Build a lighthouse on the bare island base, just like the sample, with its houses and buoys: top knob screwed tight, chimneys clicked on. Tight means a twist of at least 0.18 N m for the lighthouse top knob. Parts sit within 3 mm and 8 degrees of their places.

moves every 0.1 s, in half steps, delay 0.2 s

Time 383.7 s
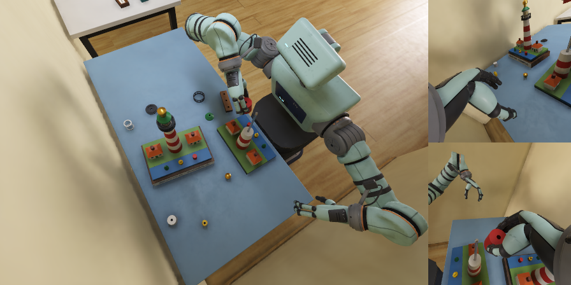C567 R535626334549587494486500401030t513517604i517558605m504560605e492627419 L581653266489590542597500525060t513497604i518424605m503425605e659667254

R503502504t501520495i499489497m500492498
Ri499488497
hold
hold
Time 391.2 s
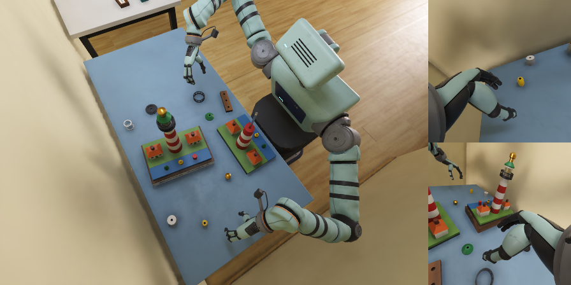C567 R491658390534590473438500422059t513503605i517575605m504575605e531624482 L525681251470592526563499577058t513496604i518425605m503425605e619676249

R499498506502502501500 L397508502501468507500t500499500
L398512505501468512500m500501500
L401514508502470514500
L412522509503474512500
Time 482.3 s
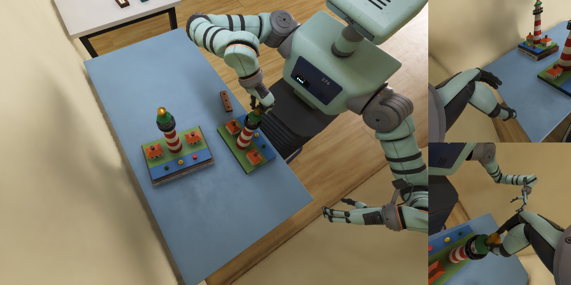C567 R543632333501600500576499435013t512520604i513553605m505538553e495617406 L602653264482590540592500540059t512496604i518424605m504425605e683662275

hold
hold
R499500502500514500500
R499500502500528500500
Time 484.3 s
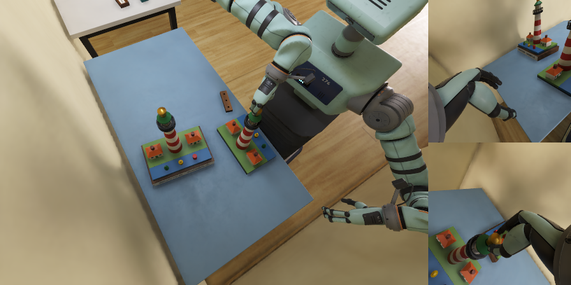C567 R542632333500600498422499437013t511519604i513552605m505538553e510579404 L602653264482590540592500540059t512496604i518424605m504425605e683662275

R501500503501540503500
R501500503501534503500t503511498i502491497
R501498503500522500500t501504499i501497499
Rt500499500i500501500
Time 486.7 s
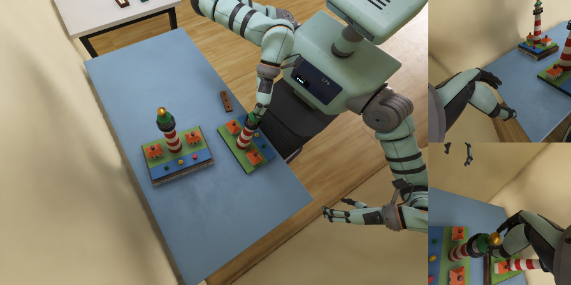C567 R543632334499600501485501401021t513516604i513562605m505537562e499596412 L602653264482590540592500540059t512496604i518424605m504425605e683662275

R501498503501410498500
R502498501501414498500
R502498501500416500500t500505500i500495500
R501498503500420500500t500511500i500489500
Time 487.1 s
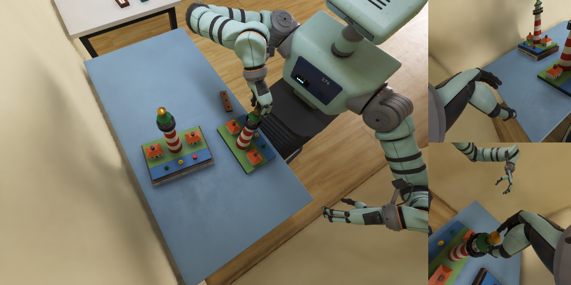C567 R543632334499600500552500414021t513516604i513562605m505537562e494612412 L602653264482590540592500540059t512496604i518424605m504425605e683662275

R501498503500440500500t500511500i500488500
R501498503500472500500t500505500i500499499
R501498503500514500500t500503499i501494498m500500499
R501498503500558500500t500510496i502487495m500500497
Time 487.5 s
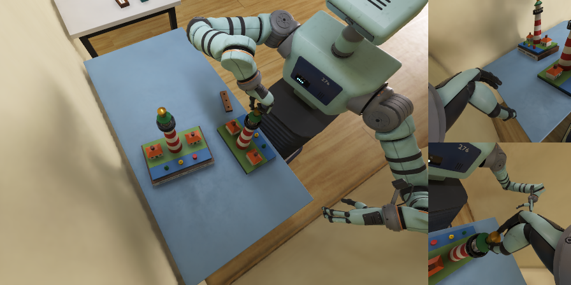C567 R543632333500600500587500450012t513522605i512557606m505537562e495619403 L602653263482590540592500540059t512496604i518424605m504425605e683662275

R501498506500584500500t501517494i503482494e494474547
R501498506500596500500m500500497
R501496503500602500500t504517495i503482494m500500497
R502496504499604502500e515430513
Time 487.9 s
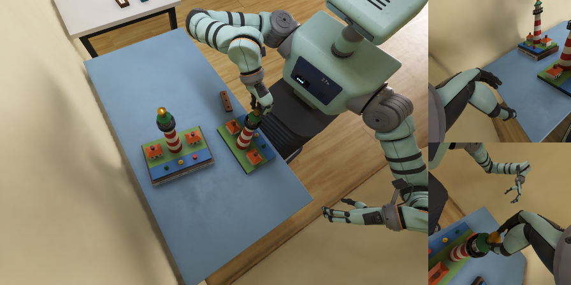C567 R543632334500600501556501417010t511523604i513555605m506537560e494616409 L602653264482590540592500540059t512496604i518424605m504425605e683662275

R502496504499606502500m500500497
R503496502498608499500
R503496502497608501500
R503496502499604502500t505518494m500500498
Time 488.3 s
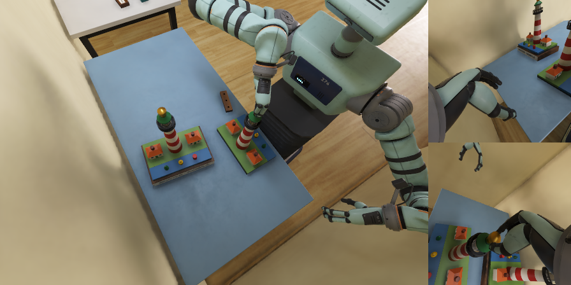C567 R543632334501600501470501405011t511523604i513555605m506537556e500595411 L602653264483590540592500540059t512496604i518424605m504425605e683662275

R503496499499600502500
R503496499499596502500
R502496501501572503500t503509498i501491498
R502496501501536503500t501500500i501500500m500500501
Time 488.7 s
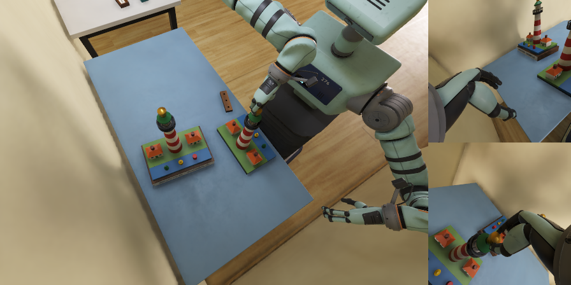C567 R543632334501600500417501444011t510523604i513555605m506537554e511578404 L602653264483590540592500540059t512496604i518424605m504425605e683662275

R500496500499512502500t500499500i500501500
Rt501498500i500501500
Rt501498500i500502500
Rt501498500i500503500
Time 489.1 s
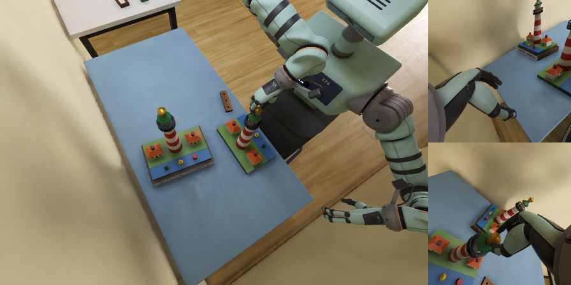C567 R543632334500600500406500467014t509521604i513556605m506537555e521570399 L602653264482590540592500540059t512496604i518424605m504425605e683662275

Rt503496500i500504500m500500503
Ri500504500m500500505
Rm500500505
R501498503500490500500m500500504
R501498503500460500500i499501500e456538514
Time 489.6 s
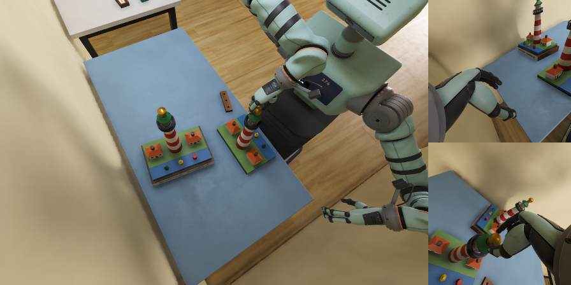C567 R543632334500600500406500467020t512516604i513561605m506537559e521570399 L602653264482590540592500540059t512496604i518424605m504425605e683662275

R501498503500434500500m500500502
R498498506500422500500
R499498504498416499500
R501498503498412499500
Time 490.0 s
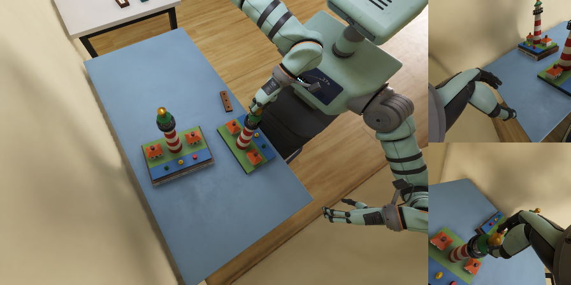C567 R543632333500600500419500442021t512516604i513562605m506537562e513577403 L603653264482590540592500540059t512496604i518424605m504425605e683662275

R501498503500410500500
R501498503500408500500e456594528
R499498502498406499500
R498498503499408497500
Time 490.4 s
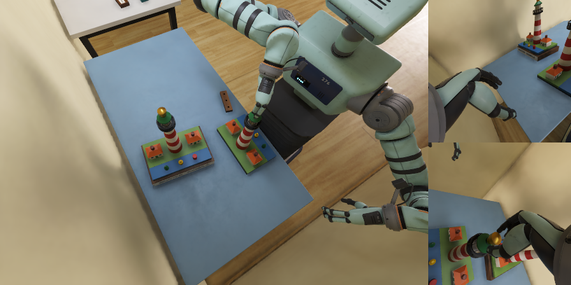C567 R543632334499600500471500404021t512516604i512562605m506537562e500594411 L602653264482590540592500540059t512496604i518424605m504425605e683662275

R501496503501410498500
R502498501500412500500
R502498501498416499500t500503500i500496500
R501498503500420500500t500509500i500491500
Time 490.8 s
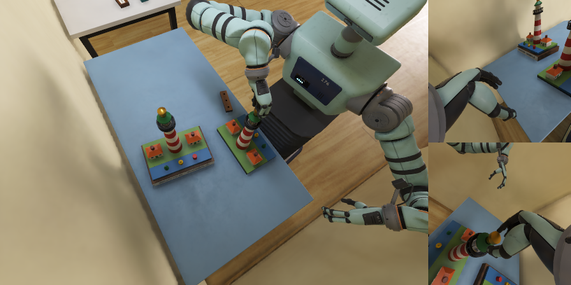C567 R543632334499600500540501408021t512516604i512562605m506537562e495611412 L602653264482590540592500540059t512496604i518424605m504425605e683662275

R501498503500432500500t501511500i501488500
R502498501500462500500t500510501i500495500
R501498503500502500500t501500500i501496499
R501498506500546500500t500507497i502490496m500500498e496496524
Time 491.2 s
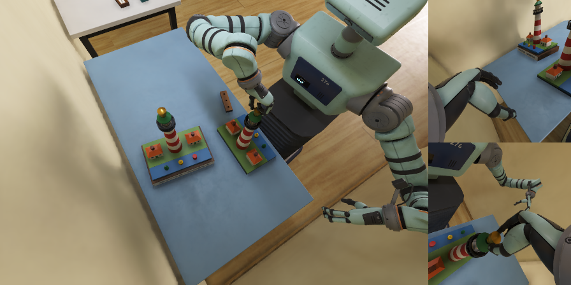C567 R543632334500600500585500447012t512522604i512557606m506537562e495618404 L602653264482590540592500540059t512496604i518424605m504425605e683662275

R501498506500578500500t501515494i503483494m500500497
R499498504500592500500t502516494
R499496504500600500500t503518495i502482494m500500497
R502496504500604500500
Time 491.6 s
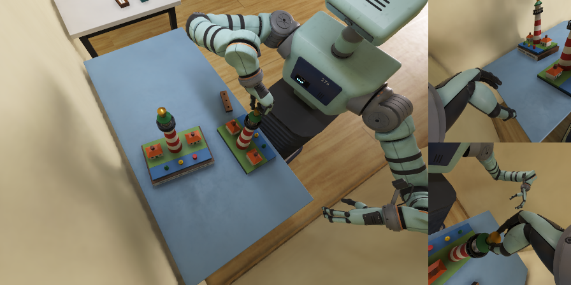C567 R543632333500600500567500426011t511522604i513555605m506537561e494616408 L602653264482590540592500540059t512496604i518424605m504425605e683662275

R502496504497606501500t504517495i503482494m500500497e522422503
R502496504497608501500
R503496502500608500500
R503496502499606502500m500500498
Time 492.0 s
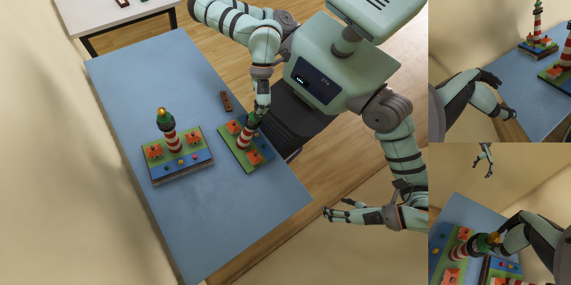C567 R543632334500600501496501400011t511523604i513555605m506537557e497601414 L602653264482590540592500540059t512496604i518424605m504425605e683662275

R503496502499602502500
R503496499499596502500
R503496499499582502500t504512497i502488497m500500499
R502496501499548502500t501503500i500497500m500500501
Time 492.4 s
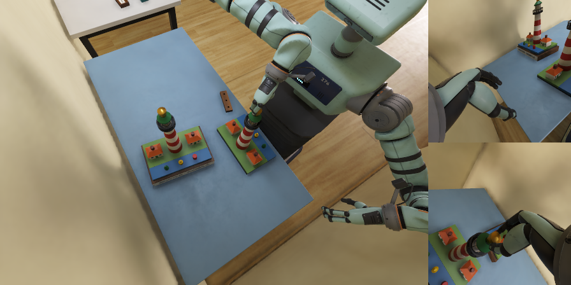C567 R543632334501600501420501440011t510523604i513555605m506537555e515575402 L602653264483590540592500540059t512496604i518424605m504425605e683662275

R500496500499518502500t501499500i500501500m500500501
Rt501498500i500501500
Rt501498500i500502500
Rt501498500i500502500
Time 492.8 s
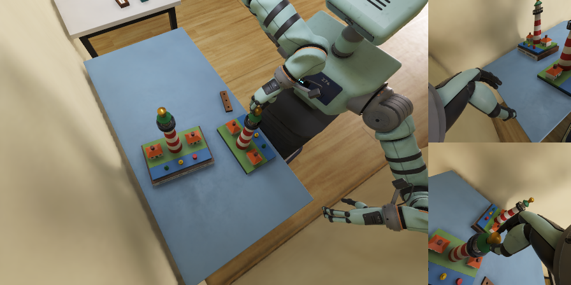C567 R543632334500600500406500467013t509521604i513556605m506537555e521570399 L602653264482590540592500540059t512496604i518424605m504425605e683662275

Rt502496500i500504500m500500502
Rt503496500i500504500m500500504
Rt502498500m500500505
R501496503500492500500i500502500m499500504e487512498
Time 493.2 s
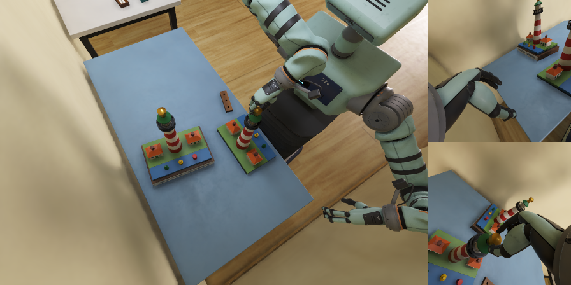C567 R543632334500600500406500467018t511517604i513560605m506537557e521570399 L602653264482590540592500540059t512496604i518424605m504425605e683662275

R501498503500464500500m499500503e458536512
R501500503500436500500
R499500504500422500500m500500501
R499496504498416499500
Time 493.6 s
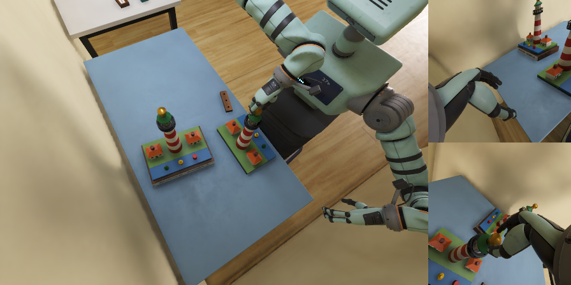C567 R543632333500600500418500443021t512516604i513562605m505537562e513576402 L603653264482590540592500540059t512496604i518424605m504425605e683662275

R499496504498412499500
R501498503500410500500
R501498503500408500500
R501498503498408499500e466588521
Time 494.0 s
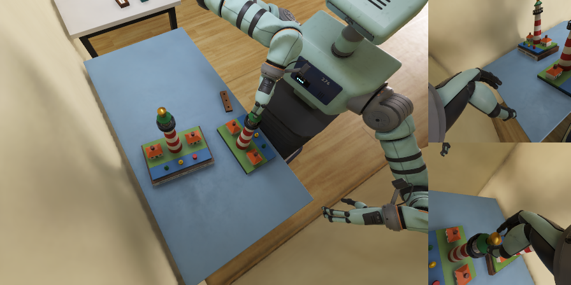C567 R543632334499600500462500408021t512516604i513563605m505536562e503589409 L602653264482590540592500540059t512496604i518424605m504425605e683662275

R499498502499408497500
R499498502501408498500
R501498503500412500500
R501498503498416499500t501503501i500496500e496554463
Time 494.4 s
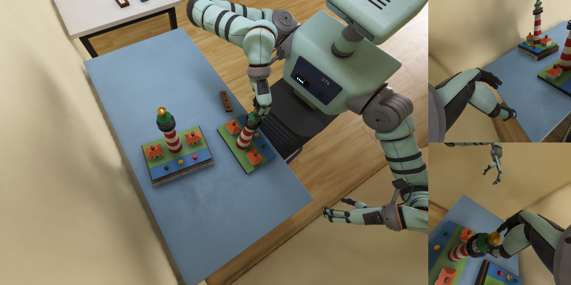C567 R543632334499600500531501405021t512516604i513563605m505536562e495607414 L602653264482590540592500540059t512496604i518424605m504425605e683662275

R502498501501420498500t501508501i500491500
R502498501500430500500t500512500i500488500
R501496503500458500500t500503499i500496499
R502496504500496500500t500507497i501491497m500500499
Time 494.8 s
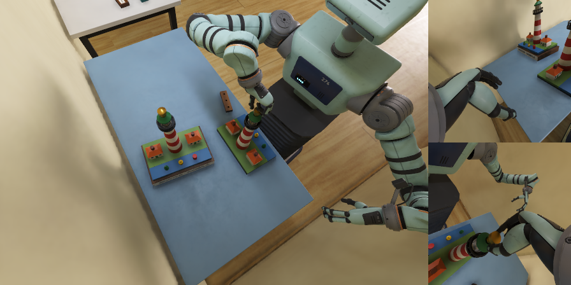C567 R543632334500600500581500441014t513521605i513558606m505536562e495618406 L602653264482590540592500540059t512496604i518424605m504425605e683662275

R502498504500542500500t501514495i503485494m500500497
R499498504500576500500t502519494i503483494
R501496506500592500500m500500497
R501496506500600500500i502483495m500500497e504450537
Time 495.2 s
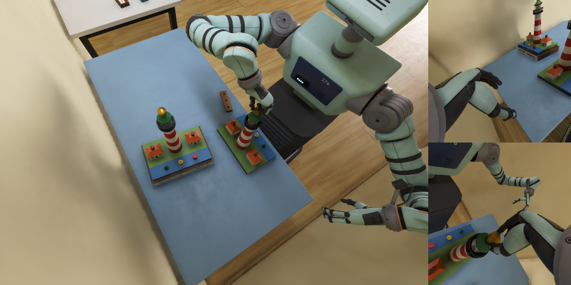C567 R543633333500600500574500433011t512522604i513555605m505537560e495618406 L602653264482590540592500540059t512496604i518424605m504425605e683662275

R502496504500604500500i502483494
R502496504499606502500m500500497
R502496504497608501500
R503496502497608501500
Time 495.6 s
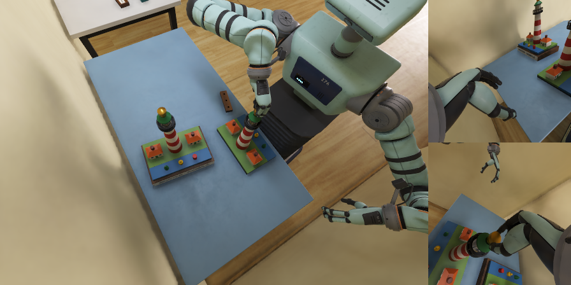C567 R543633334500600501508501400010t511523604i513555605m505537557e496606413 L602653264482590540592500540059t512496604i518424605m504425605e683662275

R503496502499606502500t505518494m500500498
R502496501499602502500
R503496499499598502500
R502496501499586502500t504513497i502488497
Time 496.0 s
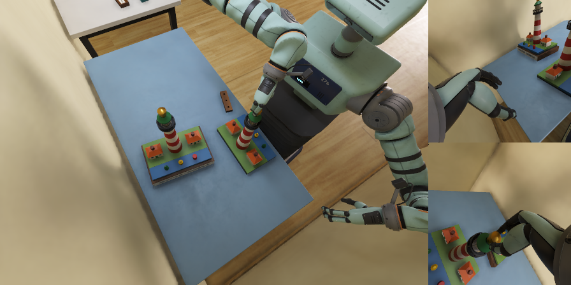C567 R543633334501600501434501425010t511523604i513555605m505537554e505585408 L602653264483590540592500540059t512496604i518424605m504425605e683662275

R502496501499552502500t501504499i500497499
R501496498499518502500t500499500i500501500m500500501
R500496500499504502500i500501500
Rt501498500i500501500
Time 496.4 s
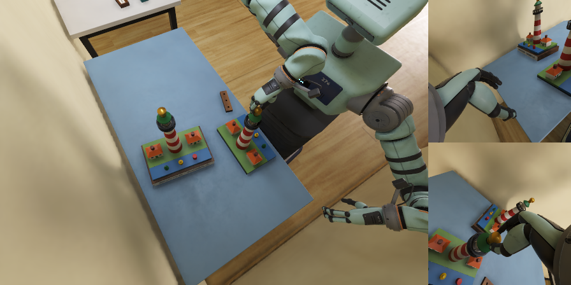C567 R543632334500600500406500466012t509522604i512557605m505537554e521570399 L602653264482590540592500540059t512496604i518424605m504425605e683662275

Rt501498500i500502500
Rt502495500i500505500m500500502
Rt502496500m500500504
Rm500500505
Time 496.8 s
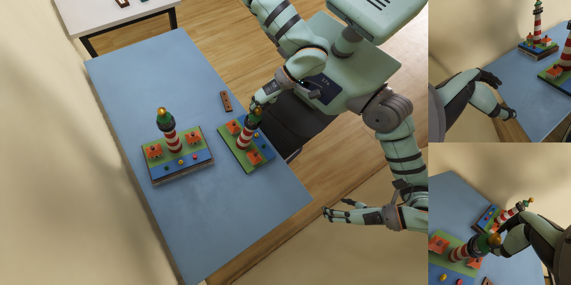C567 R543632334500600500406500467016t510519604i512558605m505537555e521569399 L602653264482590540592500540059t512496604i518424605m504425605e683662275

R499498504500488500500t501499500m500500505
R501498503500458500500e451540517
R499498504500432500500m500500502
R497498505500420500500
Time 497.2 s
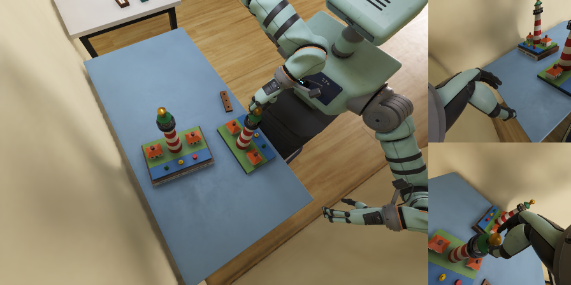C567 R543632333500600500412500453021t512516604i512562605m505536561e517573401 L603653264482590540592500540059t512496604i518424605m504425605e683662275

R499498504500416500500m500500501
R501498503498412499500
R501498503499410497500
R501498503501408498500e457592526
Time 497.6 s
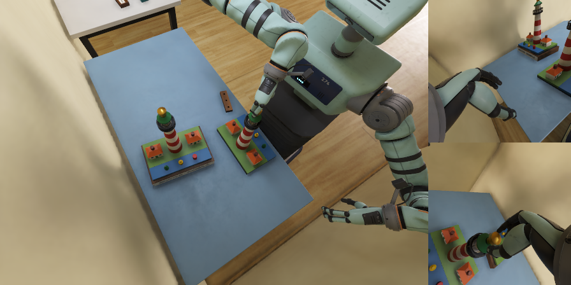C567 R543632334499600500457500410021t512516604i512562605m505536562e502590410 L602653264482590540592500540059t512496604i518424605m504425605e683662275

R501496503500406500500
R501498503498408499500
R499498502499410497500
R500498500499412497500
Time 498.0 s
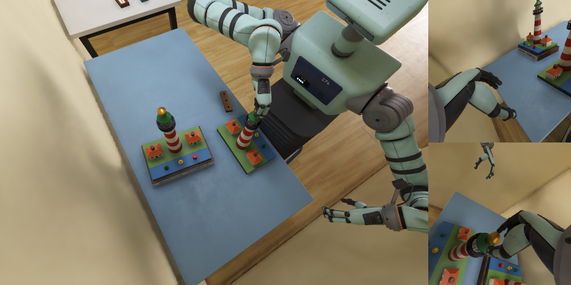C567 R543632334499600500517501401021t512516604i512562605m505536562e496604414 L602653264482590540592500540059t512496604i518424605m504425605e683662275

R502498501500416500500t501504500i500496500
R501498503500420500500t501509500i501490500
R502498504500434500500t501511500i501488500
R503498502500466500500i500496500
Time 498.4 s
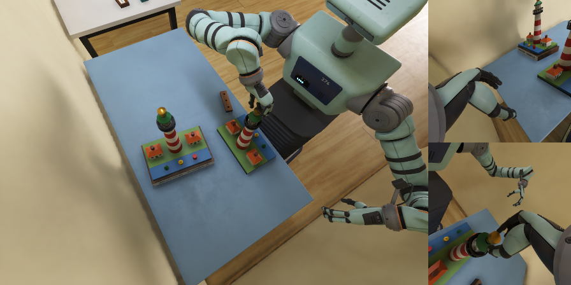C567 R543632334499600500574500433018t512518604i512560605m505536562e494616409 L602653264482590540592500540059t512496604i518424605m504425605e683662275

R501498503500506500500t500501499i501496498
R499498504500550500500t501508497i502490496m500500498e495494528
R501498506500580500500t501515495i503483494m500500497
R502498504500594500500t502515495
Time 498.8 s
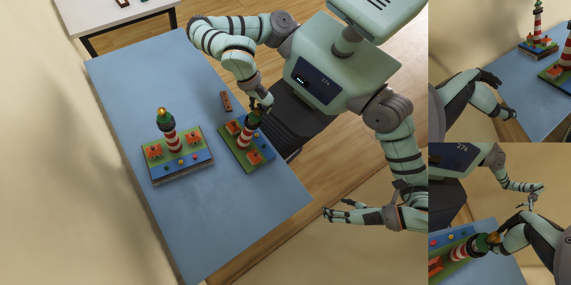C567 R543632333500600500582500443012t513522604i513557605m505536562e495618404 L602653264482590540592500540059t512496604i518424605m504425605e683662275

R501496503500600500500t503517495i502483494m500500497
R501496503499604502500
R502496504497608501500m500500497e523424499
R502496504498608499500i502484495
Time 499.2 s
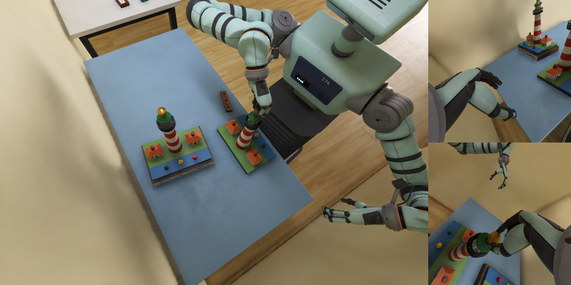C567 R543633334499600501514501401011t512522604i514555605m505536558e496604414 L602653264482590540592500540059t512496604i518424605m504425605e683662275

R502496501498608499500
R502496501499604502500t504517495m500500498
R503496502499600502500
R502496501499598502500
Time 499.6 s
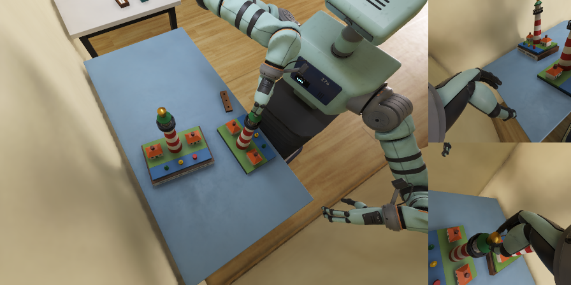C567 R543633334501600501438501421011t511522604i514555605m505536556e506584407 L602653264483590540592500540059t512496604i518424605m504425605e683662275

R502496501501580503500t503511497i501490497
R502496501499544504500t501502500i500498500m500500501
R500496500499516502500t500499500i500501500
Rt501498500i500501500
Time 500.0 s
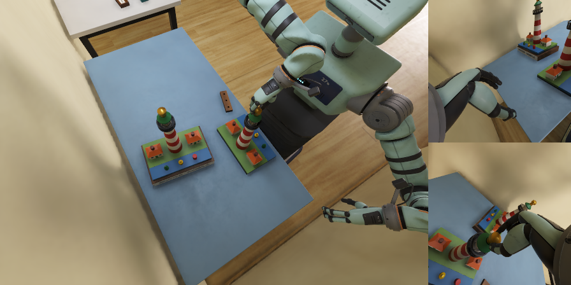C567 R543632334500600500407500464011t510522604i513556605m505536555e519571400 L602653264482590540592500540059t512496604i518424605m504425605e683662275

Rt501498500i500502500
Rt501498500i500502500
Rt501497500i500503500
hold
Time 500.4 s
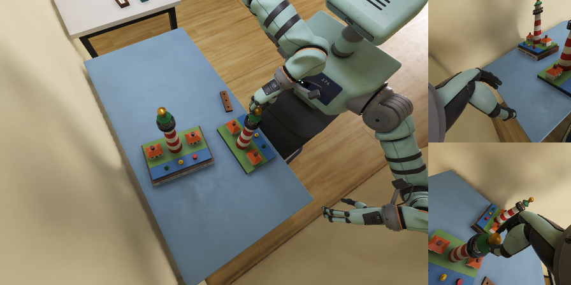C567 R543632334500600500406500467015t510519604i513558605m505537555e521570399 L602653264482590540592500540059t512496604i518424605m504425605e683662275

Rt501498500i500502500m500500502
R499498504500492500500i500502500m500500504
R499498504500464500500t502499500i500502500m500500505
R501498503500436500500m500500504e432558531
R499498504498422499500m500500503
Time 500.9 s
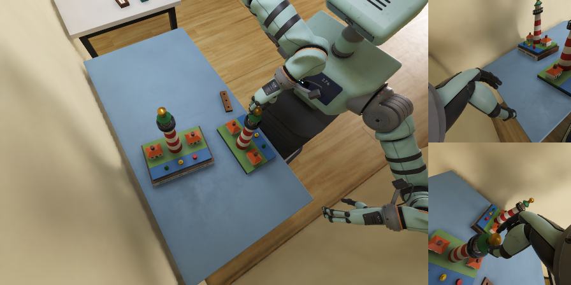C567 R543632334500600500407500464019t511517604i513561605m505536557e520570399 L602653264482590540592500540059t512496604i518424605m504425605e683662275

R499498504498416499500
R501498503500412500500
R501498503500410500500
R501498503498408499500
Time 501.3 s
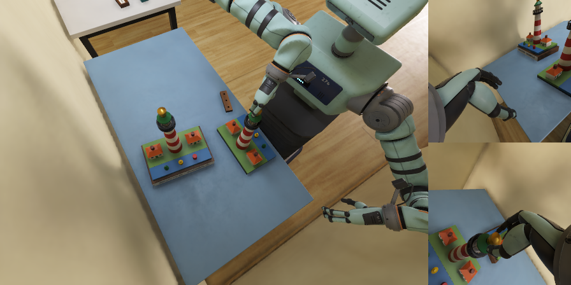C567 R543632334500600500447500415020t513516604i513562605m505536562e503589409 L602653264482590540592500540059t512496604i518424605m504425605e683662275

R499498502498408499500e464592521
R499498502498408499500
R501498503501410498500
R501498503501412498500
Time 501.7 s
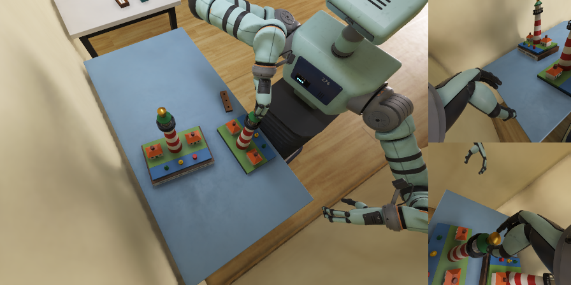C567 R543632334499600500514500401020t513516604i513562605m505536562e495607414 L602653264482590540592500540059t512496604i518424605m504425605e683662275

R502498501500416500500t500502500i500498500
R502498501500418500500t500508500i500492500
R501498503500428500500t500511500i500489500
R501496503500460500500t500510500i500490500
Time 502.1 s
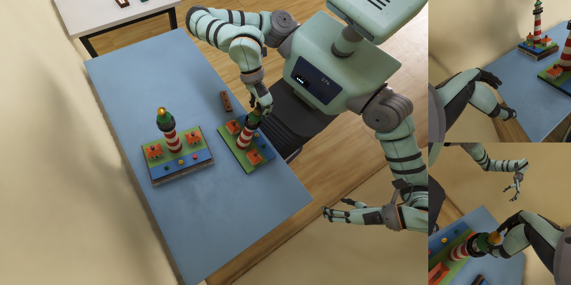C567 R543632334499600500566500425020t513517604i513562605m505536562e494615409 L602653264482590540592500540059t512496604i518424605m504425605e683662275

R501496503500498500500t500501500i500496499
R499498504500542500500t500508497i502490496m500500498
R499498504500576500500t501516494i503483493m500500497
R501498506500592500500e499464543
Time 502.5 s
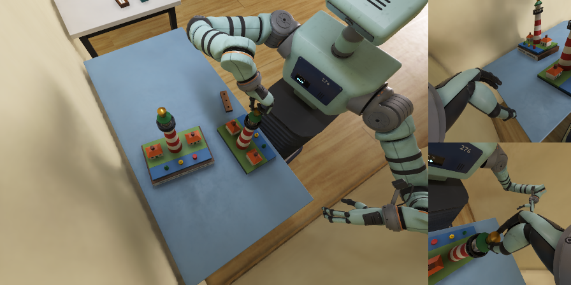C567 R543632333500600500586500449012t513522605i513556606m505536562e495618404 L602653263482590540592500540059t512496604i518424605m504425605e683662275

R502498504500598500500t502518495i502482494m500500497
R502496504500604500500t503517495
R502496504497608501500t504518495m500500497
R502496501497608501500
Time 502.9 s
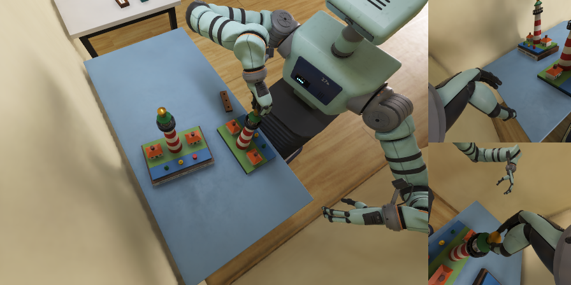C567 R543633334500600501537501407010t511523604i513555605m506536559e495610413 L602653264482590540592500540059t512496604i518424605m504425605e683662275

R502496501497606501500
R502496501499604502500m500500498
R502496501499602502500
R502496501499598502500
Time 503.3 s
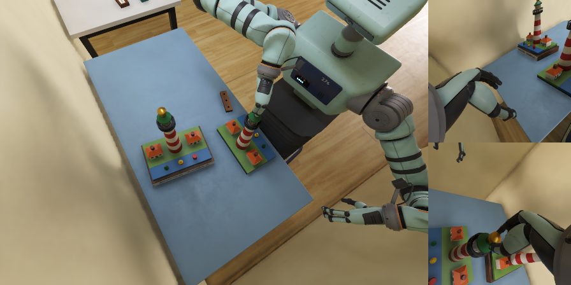C567 R543633334500600500458501409010t511523604i513555605m506536556e502590411 L602653264482590540592500540059t512496604i518424605m504425605e683662275

R502496501499586502500t504513497i502488497m500500499e576432450
R502496501499552502500t501504499i500497499m500500501
R502496501499520502500t500499500i500501500m500500501
Rt501498500i500501500
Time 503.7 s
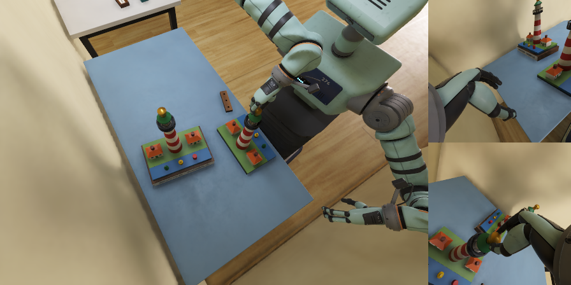C567 R543632334501600500407501463011t510522604i512555605m506536554e520570400 L602653264482590540592500540059t512496604i518424605m504425605e683662275

Rt501498500i500501500
Rt501498500i500502500
Rt501495500i500505500m500500501
Rt502496500m500500504
